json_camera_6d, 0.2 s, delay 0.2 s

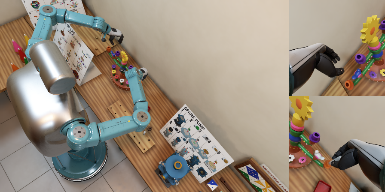R -25 -111 1518, -10 43 90, 68 -63 38, 5, tips 15 35 124, 21 55 126, 4 55 125. L -189 -362 1589, -9 46 88, -90 34 -27, 29, tips 15 -25 124, 21 -69 126, 4 -69 125. Base. Camera 1532, 10 -45 -89
{"right": {"position": [-0.025, -0.111, 1.518], "rotation": [-0.731, -0.644, 0.226, 0.675, -0.633, 0.378], "gripper": 0.005, "thumb": [0.015, 0.035, 0.124], "index": [0.021, 0.055, 0.126], "middle": [0.004, 0.055, 0.125]}, "left": {"position": [-0.189, -0.362, 1.589], "rotation": [0.419, 0.823, -0.383, -0.903, 0.336, -0.267], "gripper": 0.029, "thumb": [0.015, -0.025, 0.124], "index": [0.021, -0.069, 0.126], "middle": [0.004, -0.069, 0.125]}, "base": [0.000, 0.000, 0.000]}

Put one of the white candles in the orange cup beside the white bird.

{"right": {"position": [-0.025, -0.110, 1.520], "rotation": [-0.731, -0.644, 0.226, 0.675, -0.633, 0.378], "gripper": 0.000, "thumb": [0.016, 0.040, 0.123], "index": [0.021, 0.052, 0.125], "middle": [0.004, 0.054, 0.125]}, "left": {"position": [-0.189, -0.362, 1.589], "rotation": [0.419, 0.823, -0.383, -0.903, 0.336, -0.267], "gripper": 0.029, "thumb": [0.015, -0.025, 0.124], "index": [0.021, -0.069, 0.126], "middle": [0.004, -0.069, 0.125]}, "base": [0.000, 0.000, 0.000]}
